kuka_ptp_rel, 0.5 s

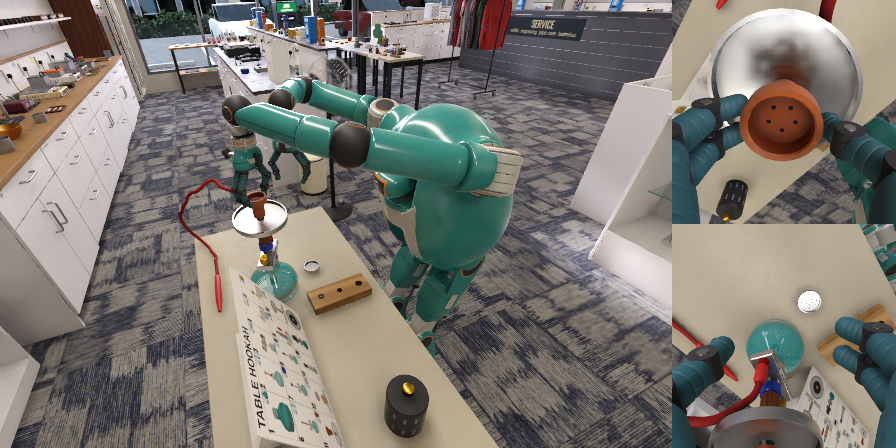R joints 95 80 -62 121 106 -95 -78, 390 -231 343, 1 0 -100, -80 60 -1, 73, tips 0 -46 146, 12 44 147, -12 45 147. L joints 122 10 -77 40 -77 98 -88, 526 -108 370, 1 2 -100, -81 -58 -2, 49, tips 0 32 145, 12 -33 146, -12 -34 146. Torso joints 463. Base. Camera 614 698 818, -30 -76 -58, -92 40 -4

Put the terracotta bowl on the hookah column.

R: PTP_REL {A1 0.02, A2 -0.11, A3 -0.03, A4 -0.35, A5 -0.05, A6 -0.07, A7 -0.23}
R: GRIP(73.6)
L: PTP_REL {A1 -1.95, A2 -0.03, A3 -0.72, A4 1.34, A5 -0.84, A6 -1.90, A7 0.54}
L: GRIP(33.7)
